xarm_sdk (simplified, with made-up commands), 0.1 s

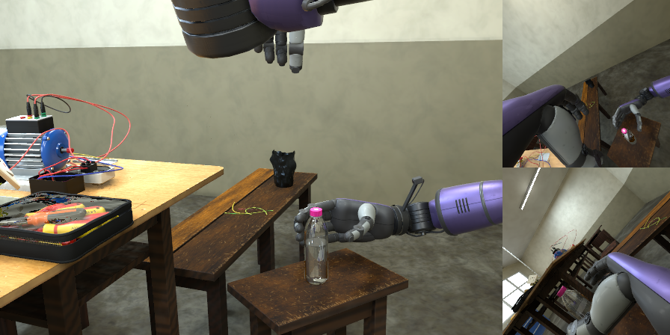R 622 -330 581, 28 96 0, 96 -28 5, 129, tips 26 4 217, 37 159 220, 7 159 219, -22 160 213, -48 162 189. L 651 -156 1050, 2 -3 -100, -39 92 -4, 110, tips 26 -14 217, 37 -150 219, 7 -150 219, -22 -151 213, -48 -155 191. Camera 269 1018 1129, 37 -89 -26, -93 -38 -3
right.set_servo_cartesian([622.0, -330.2, 581.0, 92.8, -87.2, 161.0])
right.set_gripper_position(652)
right.move_thumb(26.0, 4.0, 217.3)
right.move_index(37.2, 159.1, 219.7)
right.move_middle(7.0, 159.1, 219.3)
right.move_ring(-22.0, 159.7, 213.3)
right.move_little(-48.4, 162.1, 189.0)
left.set_servo_cartesian([651.2, -155.8, 1049.8, -177.8, 0.2, -156.9])
left.set_gripper_position(558)
left.move_thumb(26.5, -13.6, 217.4)
left.move_index(37.1, -150.0, 219.0)
left.move_middle(7.1, -150.2, 218.7)
left.move_ring(-21.6, -150.5, 212.9)
left.move_little(-48.3, -154.7, 191.0)

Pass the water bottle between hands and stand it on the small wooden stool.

right.set_servo_cartesian([610.9, -370.8, 608.1, 89.4, -87.1, 164.6])
right.set_gripper_position(656)
right.move_thumb(26.2, 3.7, 217.2)
right.move_index(37.2, 159.6, 219.7)
right.move_middle(7.1, 160.3, 219.3)
right.move_ring(-22.0, 160.7, 213.3)
right.move_little(-48.6, 163.9, 188.1)
left.set_servo_cartesian([651.1, -155.7, 1050.0, -177.8, 0.2, -156.9])
left.move_thumb(26.6, -13.7, 217.4)
left.move_index(37.2, -150.3, 219.0)
left.move_middle(7.1, -150.4, 218.7)
left.move_ring(-21.6, -150.8, 212.9)
left.move_little(-48.0, -154.9, 191.4)
